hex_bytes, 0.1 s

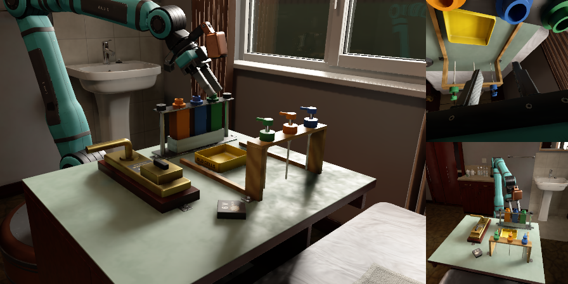R 4 198 1016, 58 79 -21, 34 0 94, 50. Camera 386, 0 33 95, 100 -1 0

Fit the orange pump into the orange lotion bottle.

71F77487B8018AA7EE8C5
